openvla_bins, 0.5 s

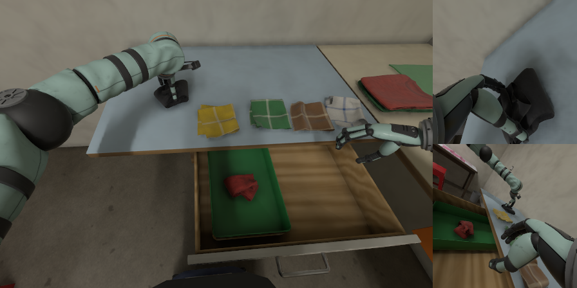R 319 20 421, -34 54 78, -78 -62 9, 44, tips 12 11 105, 18 67 105, 4 68 105. L -165 -190 619, -3 57 82, 52 71 -47, 81, tips 12 10 103, 18 -89 104, 4 -90 105. Base. Head -5 38. Camera 566, 2 -57 -82

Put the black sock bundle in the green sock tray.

128 128 128 128 128 128 137 128 128 128 128 128 128 128 128 128 127 139 144 127 128 128 255 128 128 128 128 128 128 128 128 128 128 128 128 128 128
